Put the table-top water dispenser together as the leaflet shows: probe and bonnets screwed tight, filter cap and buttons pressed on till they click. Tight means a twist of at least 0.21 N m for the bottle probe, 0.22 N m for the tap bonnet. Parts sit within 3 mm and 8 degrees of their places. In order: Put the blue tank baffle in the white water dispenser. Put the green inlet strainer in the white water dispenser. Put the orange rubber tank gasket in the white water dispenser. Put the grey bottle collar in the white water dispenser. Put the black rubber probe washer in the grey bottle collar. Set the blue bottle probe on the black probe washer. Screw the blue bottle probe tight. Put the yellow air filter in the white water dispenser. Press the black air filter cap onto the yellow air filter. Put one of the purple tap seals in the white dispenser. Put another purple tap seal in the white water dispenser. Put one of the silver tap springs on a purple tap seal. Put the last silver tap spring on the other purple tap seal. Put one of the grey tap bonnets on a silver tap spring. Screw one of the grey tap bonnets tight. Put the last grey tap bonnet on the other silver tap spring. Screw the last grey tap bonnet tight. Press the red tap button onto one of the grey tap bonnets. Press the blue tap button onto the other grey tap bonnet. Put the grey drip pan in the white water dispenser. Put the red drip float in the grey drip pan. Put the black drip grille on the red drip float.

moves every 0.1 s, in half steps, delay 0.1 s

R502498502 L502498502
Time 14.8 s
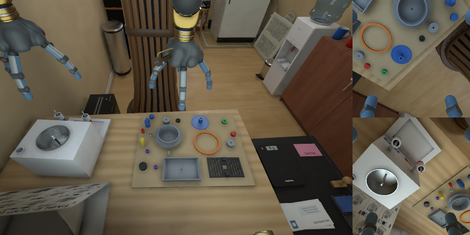C549 R388591374500600500600500502195t500390679i609500679m500609679r391500679e322476442 L509600377500600500400500498196t500610679i610500679m500390679r390500679e517557478

hold
L504500506
L506504510
L507508514
L509512518500498500500
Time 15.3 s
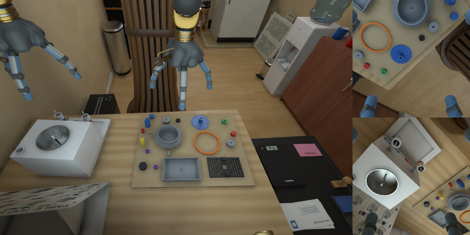C549 R388591374500600500600500502195t500390679i609500679m500609679r391500679e322476442 L509601378500600500400500498196t500610679i610500679m500390679r390500679e518557478

L511516524
L513518529500498500500
L515520533
L516524539500498500500
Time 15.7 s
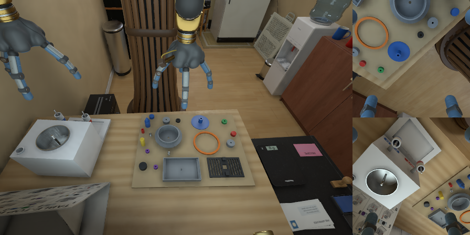C549 R388591374500600500600500502195t500390679i609500679m500609679r391500679e322476442 L511605383500600500400500497196t500610679i610500679m500390679r390500679e518559483

L518526543500496500500
L520526547
L520528553500498500500
L522528557500496500500
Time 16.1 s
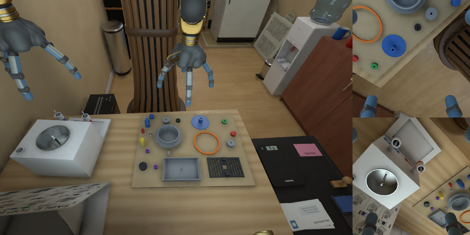C549 R388591374500600500600500502195t500390679i609500679m500609679r391500679e322476442 L515611392500600500400500495196t500610679i610500679m500390679r390500679e520562493

L524528559500496500500
L525528563500496500500
L525526567500496500500
L525524571500496498500
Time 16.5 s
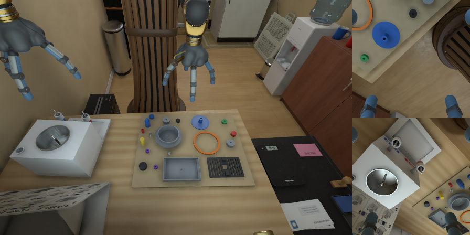C549 R388591374500600500600500502195t500390679i609500679m500609679r391500679e322476442 L520617405500600500400500491196t500610679i610500679m500390679r390500679e521564507

L525524573500496498500
L525522575500496498500
L525518577500496498500
L525516579500496498500
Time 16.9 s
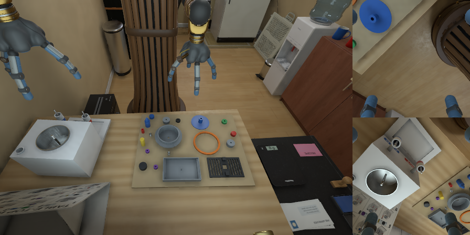C549 R388591374500600500600500502195t500390679i609500679m500609679r391500679e322476442 L525622421502600499401502488196t500610679i610500679m500390679r390500679e523565524

L527514579500494498500
L527510579
L525506579502496498500
L521504579502496498500
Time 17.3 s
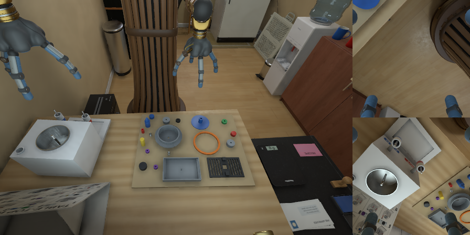C549 R388591374500600500600500502195t500390679i609500679m500609679r391500679e322476442 L531625439503600499401503485196t500610679i610500679m500390679r390500679e523563541

L521502577500496498500
L521498575500496498500
L519494575500496496500
L519492571
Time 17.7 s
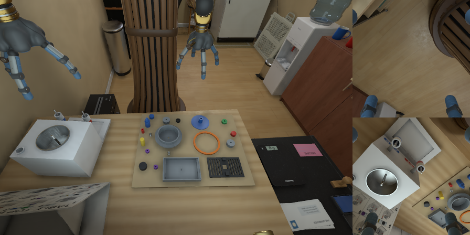C549 R388591374500600500600500502195t500390679i609500679m500609679r391500679e322476442 L535625456505600500402505482196t500610679i610500679m500390679r390500679e523559558

L517490567500498498500e504474558
L517488565502496498500e504474554
L516488561502498496500
L514488557500498496500
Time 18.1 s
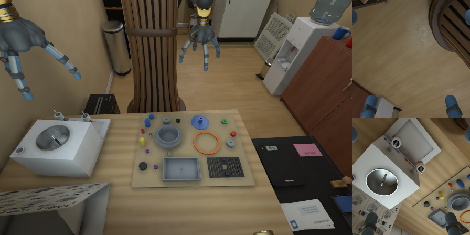C549 R388591374500600500600500502195t500390679i609500679m500609679r391500679e322476442 L539622470507600500402507480196t500610679i610500679m500390679r390500679e523552573

L512486553
L510484548500498498500
L510486542
L508488538
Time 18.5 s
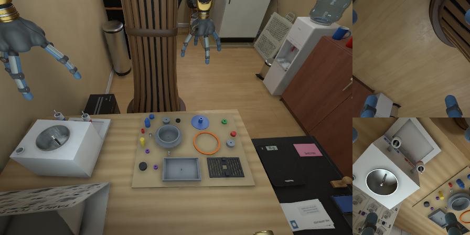C549 R388591374500600500600500502195t500390679i609500679m500609679r391500679e322476442 L541619481509600500403509478196t500610679i610500679m500390679r390500679e522546584

L509488534502498498500e505482524
L509488530
L507490524500500498500
L505492518
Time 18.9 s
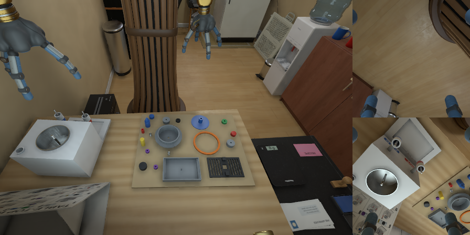C549 R388591374500600500600500502195t500390679i609500679m500609679r391500679e322476442 L542616488510599500403510478196t500610679i610500679m500390679r390500679e522541590

L503494514
L504496510
L502498506
hold
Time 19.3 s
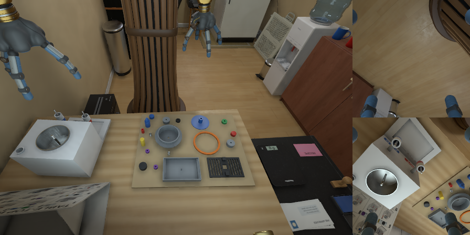C549 R388591374500600500600500502195t500390679i609500679m500609679r391500679e322476442 L543615490511599500403510478196t500610679i610500679m500390679r390500679e522538593

hold
hold
hold
L504500504
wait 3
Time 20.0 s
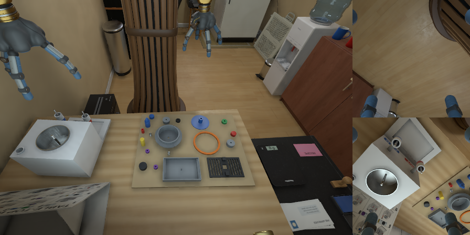C549 R388591374500600500600500502195t500390679i609500679m500609679r391500679e322476442 L543615490511599500403510478196t500610679i610500679m500390679r390500679e522538593

B501502500
B504509500
B510520500
B515531500
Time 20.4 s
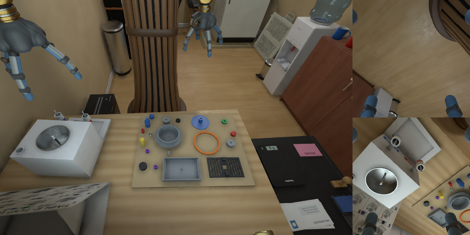C549 R389591373501600500600499502195t500390679i609500679m500609679r391500679e324476441 L545615490511599500403511478196t500610679i610500679m500390679r390500679e523538593

B520540500
B523548500
B526553500
B527556500
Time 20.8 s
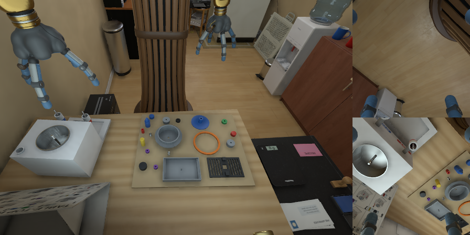C549 R410591363500600500600500502195t500390679i609500679m500609679r391500679e342476432 L565615480511599500403510478196t500610679i610500679m500390679r390500679e540538584

B527556500
B526554500
B525551500
R500498504 B522545500
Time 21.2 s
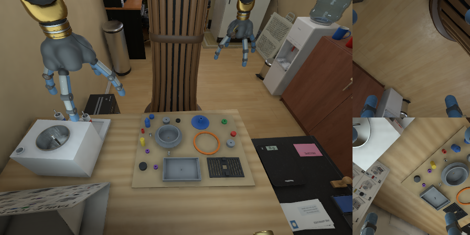C549 R435591352500600500600500502195t500390679i609500679m500609679r391500679e366476421 L590615469510599500403510478196t500610679i610500679m500390679r390500679e565538573

B518537500
B514528501
B509518501
B503507500
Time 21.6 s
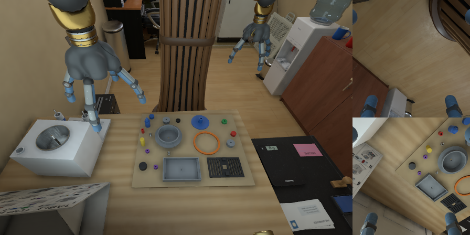C549 R451591345500600500600500502195t500390679i609500679m500609679r391500679e383476413 L606615462510599501403510478196t500610679i610500679m500390679r390500679e582538565

hold
hold
hold
hold
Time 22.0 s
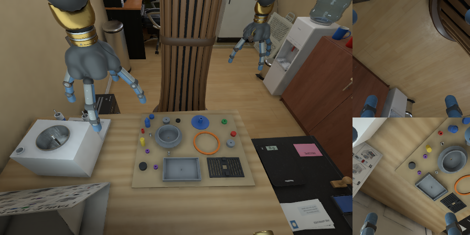C549 R450591345500600500600500502195t500390679i609500679m500609679r391500679e385476413 L605615462511599500403510478196t500610679i610500679m500390679r390500679e584538565

hold
hold
hold
hold
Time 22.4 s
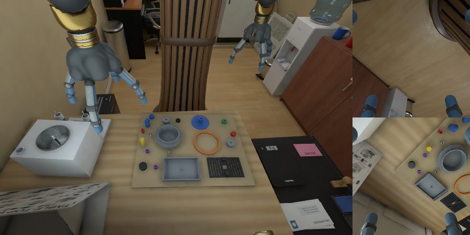C549 R451591344500600500600500502195t500390679i609500679m500609679r391500679e385476412 L606615461510599501403510478196t500610679i610500679m500390679r390500679e584538564

hold
R520496513
R543492524500504500500t500503500i498500500m500498500r502500500
R565490535500512500500t500508500i492500500m500492500r508500500
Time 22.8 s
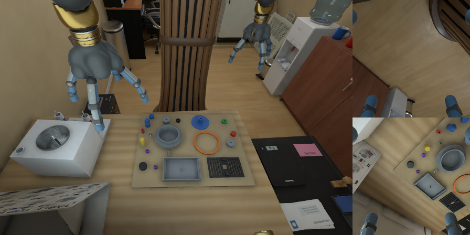C549 R453591346500600500600500502195t500390679i609500679m500609679r391500679e385476412 L605615462511599500403510478196t500610679i610500679m500390679r390500679e584538565

R580488541500520500500t500512500i488500500m500488500r512500500e519504483
R588486548500524500500t500510500i489500500m500489500r511500500
R592486554500526500500t500508500i489500500m500489500r511500500
R594488554500528500500t500505500i489500500m500489500r511500500
